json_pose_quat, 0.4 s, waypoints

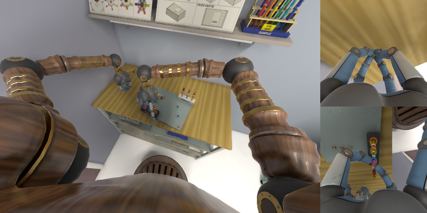R 518 178 971, 0 0 -100, -45 89 0, 20, tips 0 -20 163, 146 0 157, 0 20 163, -146 0 158. L 684 440 900, 0 0 -100, -3 -100 0, 8, tips 0 13 178, 13 0 178, 0 -15 178, -14 1 178. Base. Camera 106 17 1619, 53 10 -84, 19 -98 0
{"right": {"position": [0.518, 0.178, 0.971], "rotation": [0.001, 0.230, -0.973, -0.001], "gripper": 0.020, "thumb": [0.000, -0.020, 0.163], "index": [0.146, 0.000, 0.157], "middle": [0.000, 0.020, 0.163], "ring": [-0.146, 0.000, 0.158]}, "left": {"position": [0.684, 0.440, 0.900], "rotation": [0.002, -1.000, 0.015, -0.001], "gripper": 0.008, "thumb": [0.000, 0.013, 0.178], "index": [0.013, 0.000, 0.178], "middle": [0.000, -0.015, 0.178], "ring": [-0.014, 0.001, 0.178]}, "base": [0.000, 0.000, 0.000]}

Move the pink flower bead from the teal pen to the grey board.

{"right": {"position": [0.518, 0.179, 0.970], "gripper": 0.010, "thumb": [0.000, -0.014, 0.163], "middle": [0.000, 0.014, 0.163], "ring": [-0.145, 0.000, 0.158]}, "left": {"gripper": 0.000, "thumb": [0.000, 0.009, 0.176], "index": [0.008, 0.001, 0.175], "middle": [0.000, -0.010, 0.176], "ring": [-0.009, 0.001, 0.176]}}
